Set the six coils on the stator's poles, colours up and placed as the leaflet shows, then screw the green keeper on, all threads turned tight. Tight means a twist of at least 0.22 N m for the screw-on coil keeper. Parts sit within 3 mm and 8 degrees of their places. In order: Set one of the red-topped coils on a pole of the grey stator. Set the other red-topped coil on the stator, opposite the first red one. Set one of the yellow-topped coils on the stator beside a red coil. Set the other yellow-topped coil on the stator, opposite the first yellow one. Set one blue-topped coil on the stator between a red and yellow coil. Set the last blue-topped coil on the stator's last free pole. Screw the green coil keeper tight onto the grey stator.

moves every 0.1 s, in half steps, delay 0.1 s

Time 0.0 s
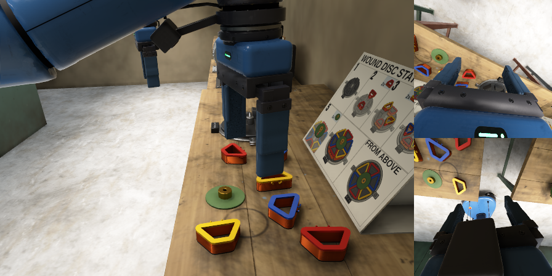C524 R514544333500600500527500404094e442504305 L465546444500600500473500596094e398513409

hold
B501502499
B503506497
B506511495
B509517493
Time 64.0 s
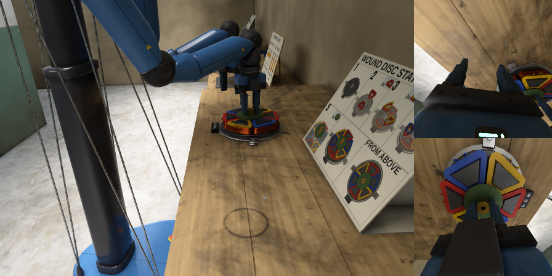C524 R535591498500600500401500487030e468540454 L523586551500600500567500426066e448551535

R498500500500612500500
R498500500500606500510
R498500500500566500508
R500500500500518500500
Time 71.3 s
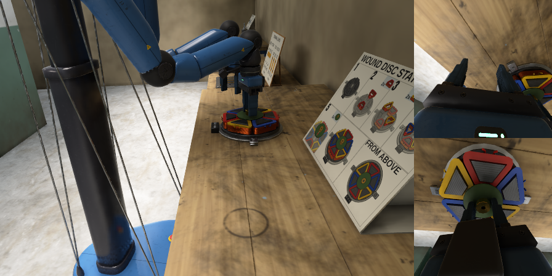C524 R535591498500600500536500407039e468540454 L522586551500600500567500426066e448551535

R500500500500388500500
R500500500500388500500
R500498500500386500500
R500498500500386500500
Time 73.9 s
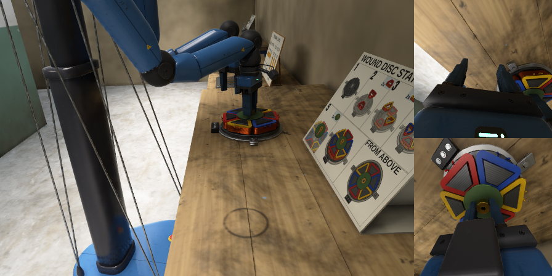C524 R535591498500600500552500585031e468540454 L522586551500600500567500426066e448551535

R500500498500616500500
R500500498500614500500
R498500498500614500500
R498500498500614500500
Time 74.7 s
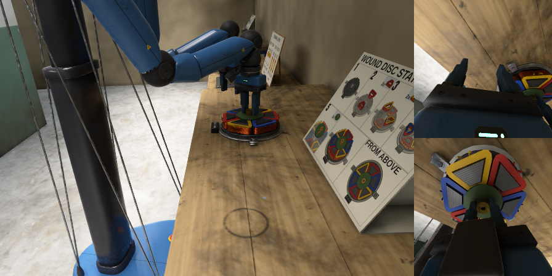C524 R535591498500600500575500434031e468540454 L523587551500600500567500426066e448551535

R498500498500614500500
R496500498500614500500
R496500498500614500500
R496500498500614502500
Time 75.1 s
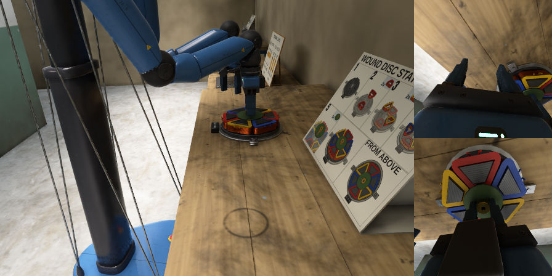C524 R535591498500600500488500401031e468540454 L523586551500600500567500426066e448551535

R496500498500614502500
R498500498500614500500
R498500500500614500500
R498500500500614500500
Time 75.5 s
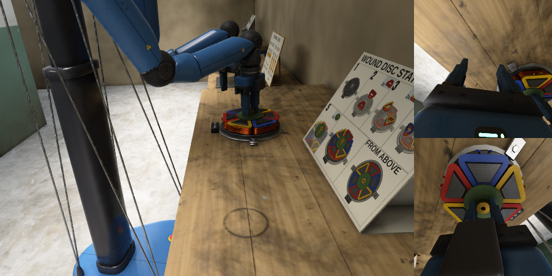C524 R535591498500600500423500437031e468540454 L522586551500600500567500426066e448551535

R498500500500614500500
R498500500500614500500
R498500500500612500500
R498500500500604500510
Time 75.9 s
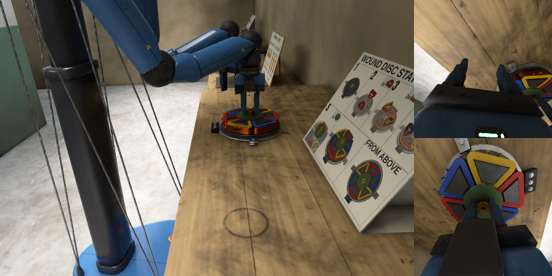C524 R535591498500600500404500530031e468540454 L522586551500600500567500426066e448551535

R498500500500566500508
R500500500500518500500
R500500500500458500500
R500500500500412500500
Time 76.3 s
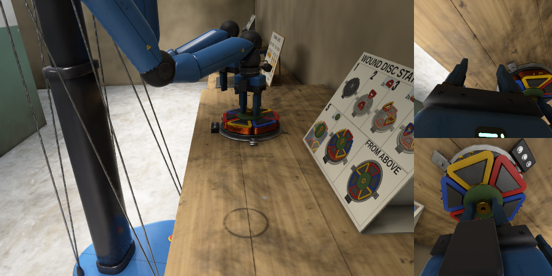C524 R535591498500600500420500560041e468540454 L522586551500600500567500426066e448551535

R500500500500392500500
R500500500500390500500
R500498500500390500500
R500498500500388500500
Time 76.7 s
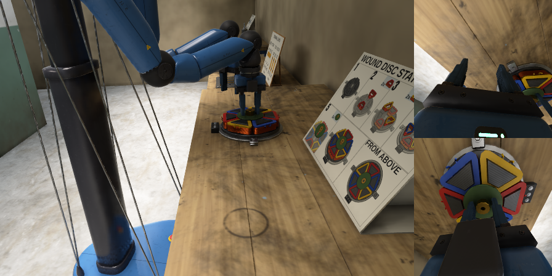C524 R535592498500600500400500493039e468540454 L522586551500600500567500426066e448551535

R500500500500388500500
R500500500500390500500
R500500500500390502500
R500500500500390502500
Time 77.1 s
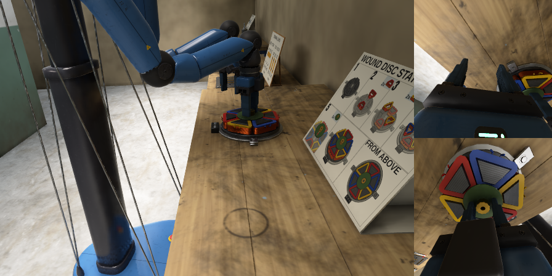C524 R535591498500600500448500414039e468540454 L522586551500600500567500426066e448551535

R500498500500388500500
R498498500500388500500
R498500500500390500500
R500500500500390500500
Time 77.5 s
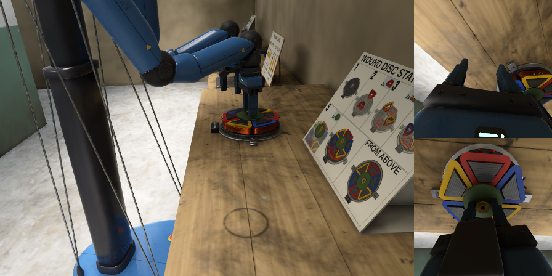C524 R535591498500600500531500405039e468540454 L522586551500600500567500426066e448551535

R500500500500390500500
R500498500500388500500
R500500500500388500500
R500500500500390500500
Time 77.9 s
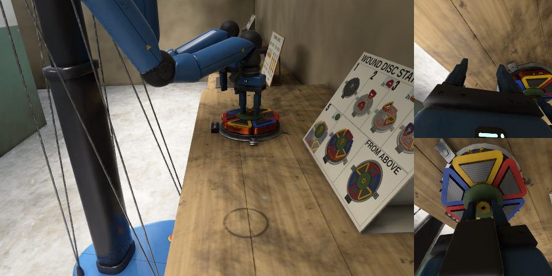C524 R535591498500600500587500451039e468540454 L522586551500600500567500426066e448551535

R500498500500390500500
R500498500500390500500
R500500500500390500500
R500500500500396500482
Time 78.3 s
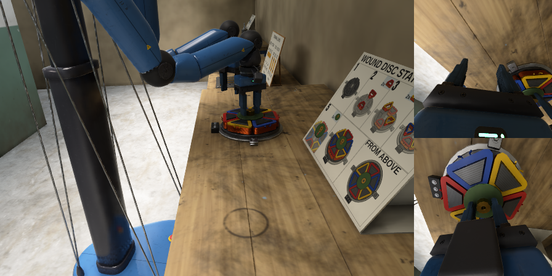C524 R535591498500600500590500543039e468540454 L522586551500600500567500426066e448551535

R500500500500434500500
R500500500500482500500
R498500498500542500500
R498500498500592500500
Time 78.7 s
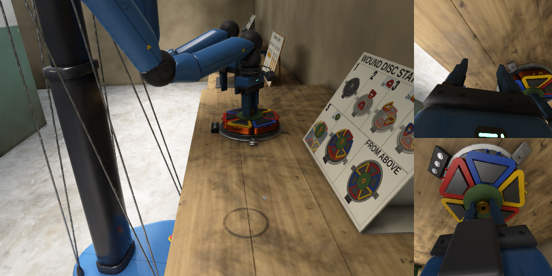C524 R535591498500600500571500571031e468540454 L522586551500600500567500426066e448551535

R498500498500612500500
R498500498500614500500
R498500498500614500500
R498500498500614500500
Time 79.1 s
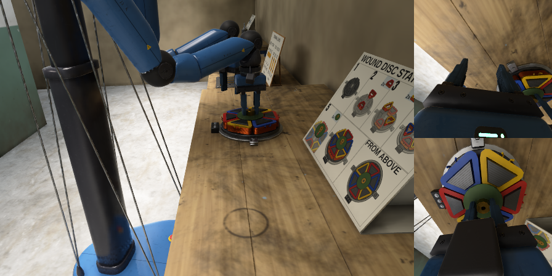C524 R535591498500600500600500495031e468540454 L522586551500600500567500426066e448551535

R498500498500614500500
R498500498500614500500
R498500498500616500500
R498500498500616500500
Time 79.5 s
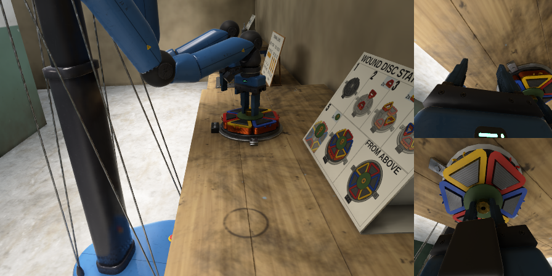C524 R535591498500600500560500420031e468540454 L522586551500600500567500426066e448551535

R498500498500614500500
R498500498500614500500
R498500498500614500500
R498500498500614500500
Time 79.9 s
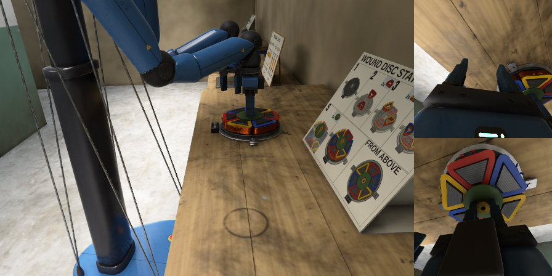C524 R535592498500600500487500401031e468540454 L522586551500600500567500426066e448551535

R498500498500614500500
R498500498500614500500
R498500498500614500500
R498500498500610500500
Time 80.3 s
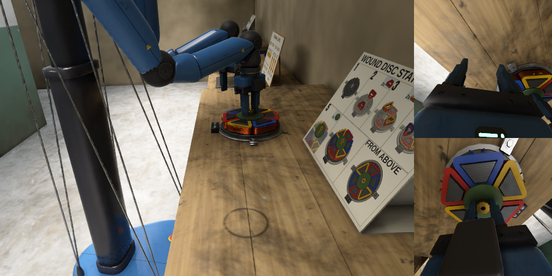C524 R535592498500600500410500456031e468540454 L522586551500600500567500426066e448551535

R498500498500588500500
R498500498500558500500
R498500498500530500500
hold
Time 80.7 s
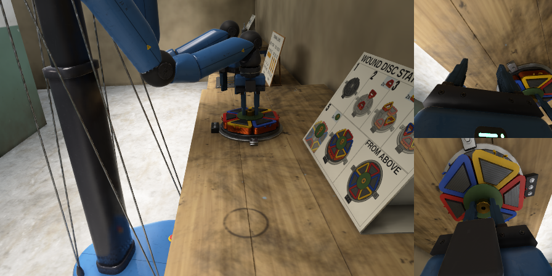C524 R535592498500600500401500511031e468540454 L522586551500600500567500426066e448551535

hold
R498500498500546500500
R498500498500580500500
R498500500500558500500
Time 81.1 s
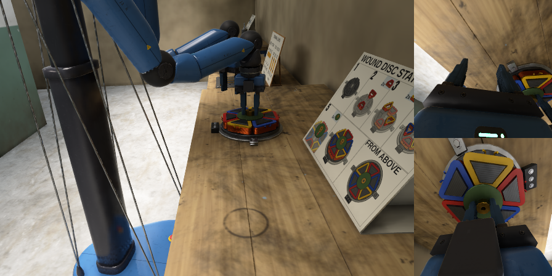C524 R535592498500600500406500534031e468540454 L523586551500600500567500426066e448551535

hold
hold
R500498500500504500500
R500498500500504500540
R500498500500506500540
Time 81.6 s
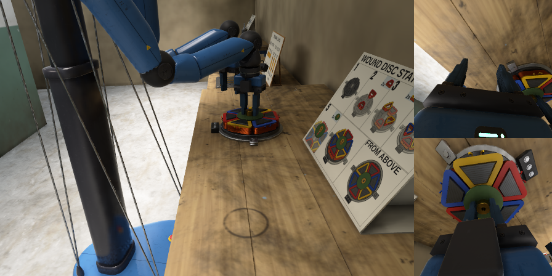C524 R535592498500600500412500548031e468540454 L522586551500600500567500426066e448551535

R500498502500508500540
R500498502500506500540
R500494500500504500540
R500480500500502500540
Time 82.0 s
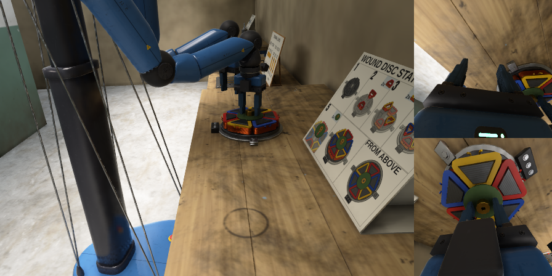C524 R535591498500600500414500551051e468540454 L522586551500600500567500426066e448551535

R498468498500500500529
R485472485
R468484470
R447492450
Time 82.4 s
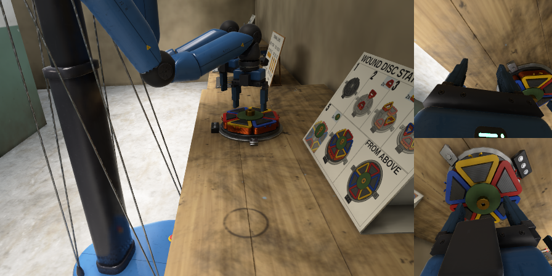C524 R534587497500600500414500551089e467541454 L522586551500600500567500426066e448551535

R430494433
R421498423
R417500418
R419502420500498502500
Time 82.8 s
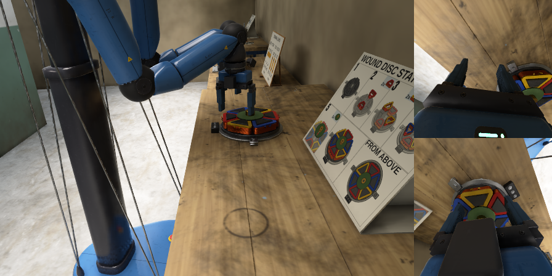C524 R520585483500600500414500551094e453547443 L522586551500600500567500426066e448551535

R423502427
R432502435
R440502442498498500500
R455500455
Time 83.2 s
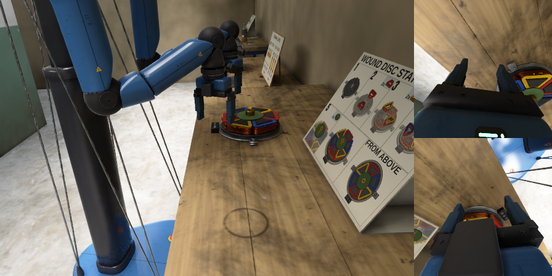C524 R503585467500600501414500550094e435551432 L522586551500600500567500426066e448551535

R468500470
R485500485
R496500496
hold
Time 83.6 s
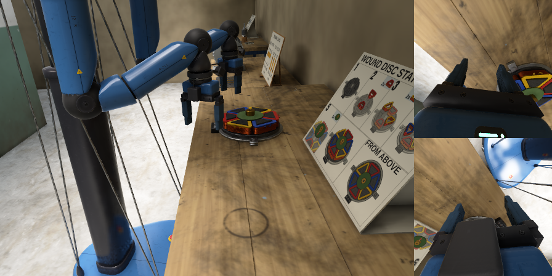C524 R496585459500600500413500550094e426551428 L522586551500600500567500426066e448551535

hold
hold
hold
hold
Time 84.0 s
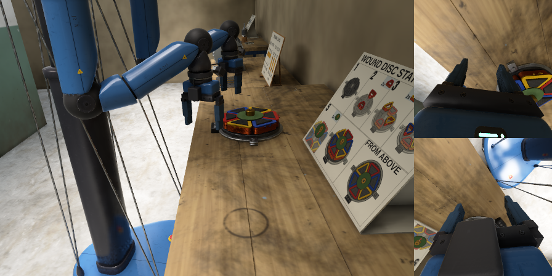C524 R496585459500600500413500550094e426551428 L522586551500600500567500426066e448551535

hold
hold
hold
hold
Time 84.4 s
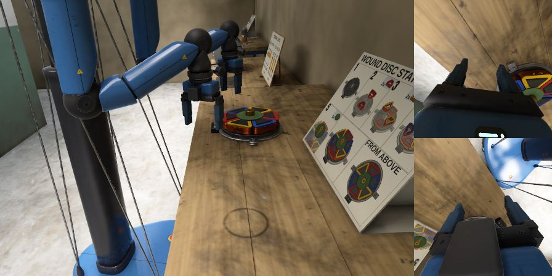C524 R496585459500600500413500550094e426551428 L522586551500600500567500426066e448551535

hold
hold
hold
hold
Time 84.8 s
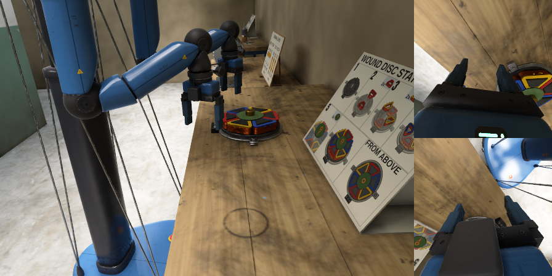C524 R496585459500600500413500550094e426551428 L522586551500600500567500426066e448551535

done
